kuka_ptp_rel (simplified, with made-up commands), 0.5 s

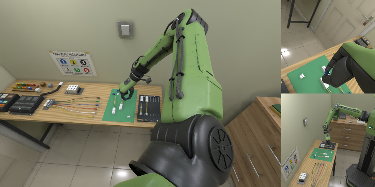R joints -52 115 92 33 67, 427 -398 951, 1 1 -100, 52 86 1, 3, tips 15 35 124, 16 61 125, 7 45 64, -10 42 56. Torso joints 755. Head -55 48. Camera 95 -65 1508, 38 -55 -74, -82 -57 0

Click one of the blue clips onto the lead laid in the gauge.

PTP_REL {A1 2.23, A2 -6.17, A3 0.91, A4 -10.64, A5 9.91}
GRIP(0.0)
